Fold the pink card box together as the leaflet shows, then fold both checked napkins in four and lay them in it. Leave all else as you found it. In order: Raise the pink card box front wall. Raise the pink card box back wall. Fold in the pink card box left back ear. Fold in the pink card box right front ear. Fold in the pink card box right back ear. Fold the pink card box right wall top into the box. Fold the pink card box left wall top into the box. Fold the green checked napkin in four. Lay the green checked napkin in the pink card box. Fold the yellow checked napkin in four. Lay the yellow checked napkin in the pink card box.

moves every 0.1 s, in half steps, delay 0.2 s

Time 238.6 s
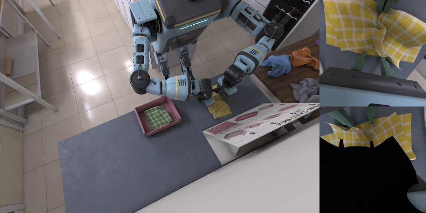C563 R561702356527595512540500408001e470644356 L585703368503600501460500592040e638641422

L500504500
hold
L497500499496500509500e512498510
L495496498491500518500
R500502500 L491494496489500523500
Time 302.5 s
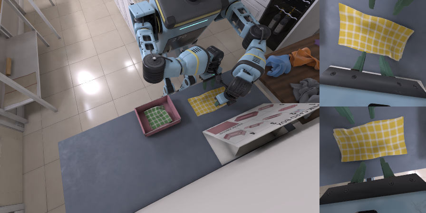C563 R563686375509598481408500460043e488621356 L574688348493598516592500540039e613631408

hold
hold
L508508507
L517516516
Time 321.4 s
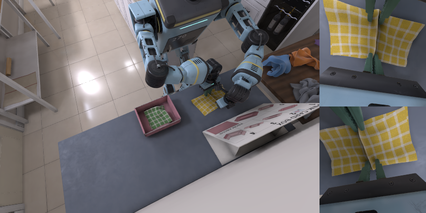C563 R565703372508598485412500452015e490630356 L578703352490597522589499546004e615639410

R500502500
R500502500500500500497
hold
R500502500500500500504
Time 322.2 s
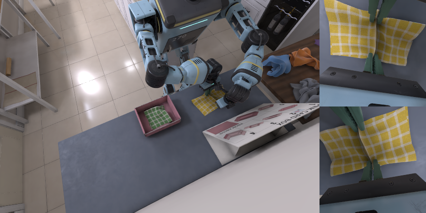C563 R565703372508598484412500452006e490630356 L578703352490597522589499546004e616639410

hold
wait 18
R500496500 L500498500
R500490500500498500500 L500490500500498500500
R502484499 L499484498497498499500
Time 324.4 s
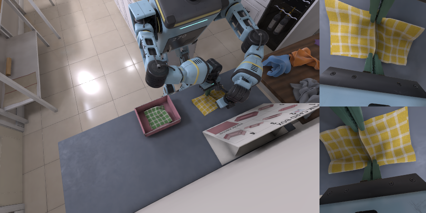C563 R565703372508598484412500452002e490630356 L578703352490597522589499546004e615639410

R502480499502498499500 L499480498497498499500
R502478499502496499500 L500478500498496501500
R502476499 L500476500498496501500
R500476500500498500500 L500476500497496499500
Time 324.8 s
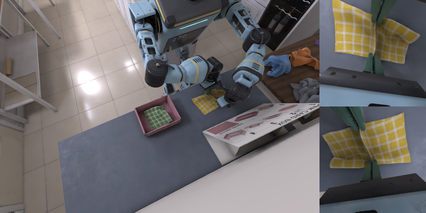C563 R565699372509598485413500451002e489629356 L578699352490597521588499548004e617638410

R500476500500498500500 L500476500497496499500
R502478499500498500500 L499478498498496501500
R502480499500498500500 L499480498
R499482498500498500500 L498482501500498500500
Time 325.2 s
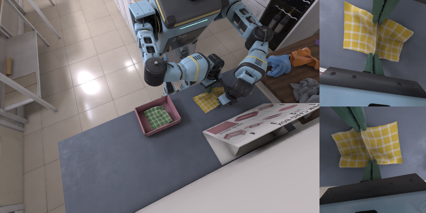C563 R566694372509598485414501449002e488626356 L578695352490598519587500550004e619635411

R499486498 L498486501
R500492500 L500492500500498500500
hold
hold
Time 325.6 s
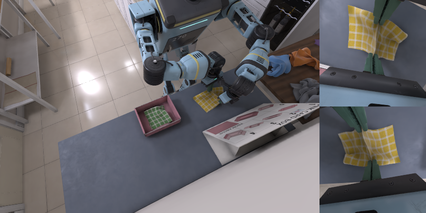C563 R566690372510598485414501448002e488624356 L578691352489598518586500552004e619634411

hold
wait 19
R500488500500498500500e503488501 L500488500
R500476500e501478502 L500476500500498500500e505480502
R500468500500498500500 L500468500
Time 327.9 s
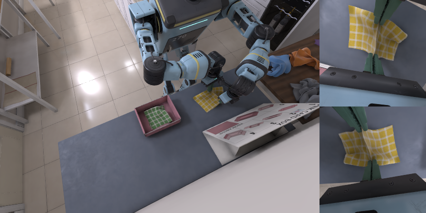C563 R566690372510598485414501448002e488624356 L578690352489598518585500552004e620634411

R502464499 L500464500
R500464500 L500464500
R500462500 L502462499
R500462500 L500462500
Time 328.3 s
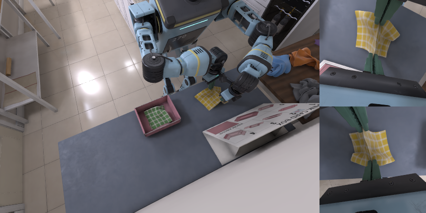C563 R566683372510598485415501447002e488620356 L578683352489598518585500553004e620629411

R500462500 L500462500
R500462500 L499462498
R502462499 L499462498
R502464499 L500464500
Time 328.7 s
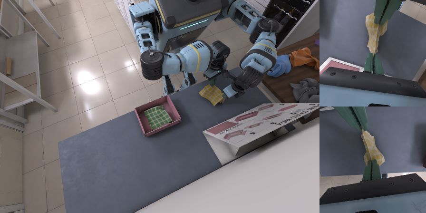C563 R566674372510598485415501447002e487616357 L578675352489598518585500553004e620626411

R500466500 L500466500
R498474501498496501500e496480502 L501474502499494498500e505482506
R496482500497490499500e494484501 L502484504500490500500e511486508
R495488498499486498500 L504486507500486500500e512488505
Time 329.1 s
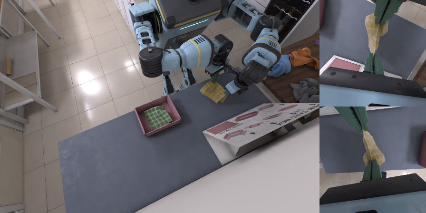C563 R566666372510598485415500447002e487612357 L578667352489598518585500553004e619622411

R495488498499484498500 L505486506500484500500
R493486499500480500500 L504486507500482500500
R493488499500478500500 L504488509500478500500
R492488497500476500500 L505488511500476500500
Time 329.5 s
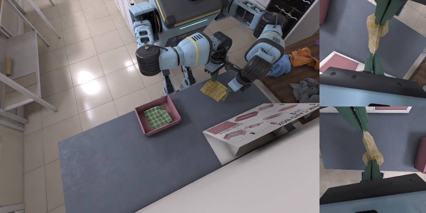C563 R565663371512598485422500438002e484609357 L579664353487598516578500562004e622619412

R491486496500474500500 L505488511500474500500
R491486496500474500500 L504488513500472500500
R491488496500472500500 L504486513500472500500
R491490496500470500500 L505488515500470500500
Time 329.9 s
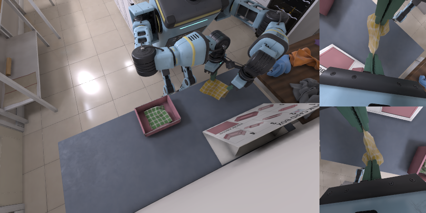C563 R563660371515598487435500424002e481609357 L580661356484598513565500576004e626618414

R491490496500470500500 L504488516500470500500e528490520
R491490496500468500500e484500499 L504488516500470500500e525486519
R493488495500468500500e482494500 L504488516500468500500
R495488494500468500500 L501488515500468500500
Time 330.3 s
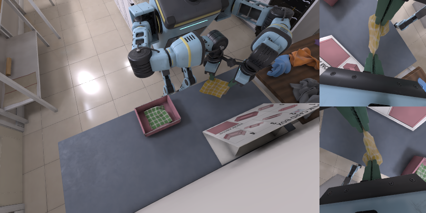C563 R561658370517598491454500411002e477611356 L581659359482598509546500589004e632617418

R494492492501468502500 L503494519501468502500
R494490492500468500500 L500490518500468500500
R495492494500468500500 L500490518500468500500
R496492493500468500500 L499492516500468500500
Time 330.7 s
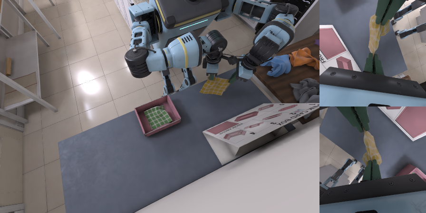C563 R559655368519598496477500403002e474610356 L581656363480598505523500597004e637615422

R498492492500468500500 L497492517500468500500e516488514
R498494492500470500500 L497494517500470500500e516484519
R499494494500472500500 L497494517500472500500
R500496496500472500500 L499494516500474500500
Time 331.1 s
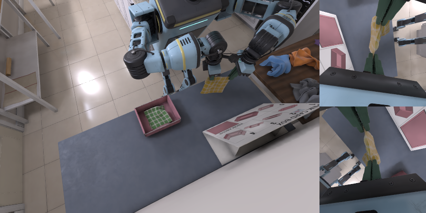C563 R559654367519598500499500400002e472612356 L581655366479598500501500600004e641613425

R500494496500474500500 L496494515500474500500
R500496496500476500500 L495496513500476500500
R500496496500478500500 L496496511500478500500
R500498496500480500500 L496496511501480502500
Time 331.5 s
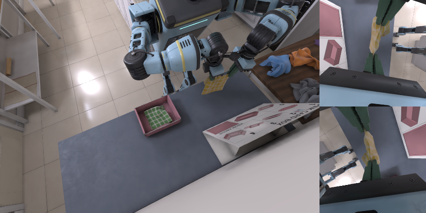C563 R558653366519598504522500402002e473613356 L580653370480598495478500598004e644611428

R500498496500482500500 L496498511501482502500
R501498497500486500500 L497500508500486500500
R502498499500488500500 L498500505500488500500
R502500499
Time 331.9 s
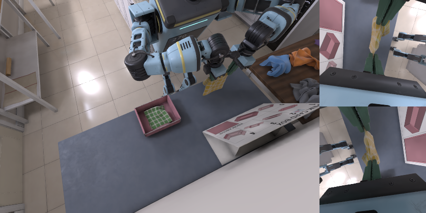C563 R558652365518598507536500407002e473614355 L579653373480598492464500593004e645610430

hold
hold
L498500501
hold
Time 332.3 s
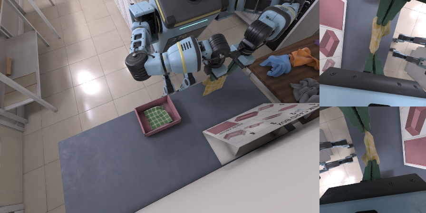C563 R559652364518598508540500408002e474615355 L579653373480598492460500592004e646610430

hold
hold
hold
hold
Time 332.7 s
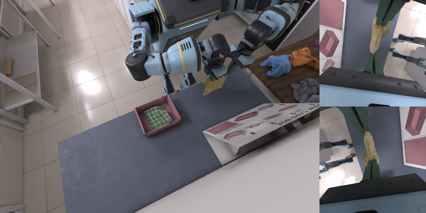C563 R559652364518598508540500408002e474615355 L579653373480598492461500592004e646610430

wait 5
B500498500
B500495500
B500491500
R497500499 B500487500
B500484500
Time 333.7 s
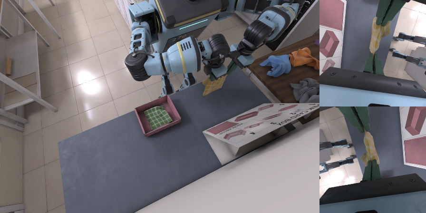C563 R558652364518598507540500408002e473615355 L579653373480598492461500592004e645610430

B500481500
B500478500
B500475500
B500472500
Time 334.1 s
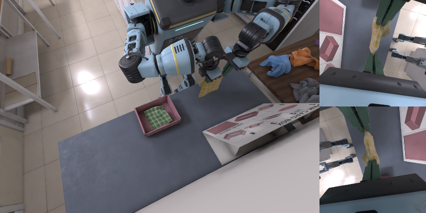C563 R552652361518598507539500408002e467615352 L572653370480598492461500592004e639610427

B500469500
B500467500
B500466500
B500465500
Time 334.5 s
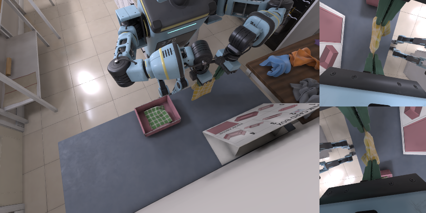C563 R541652357518598507539500408002e455615348 L561653365480598492461500592004e627610422

B501464500
B501463500
B500462500
B500461501
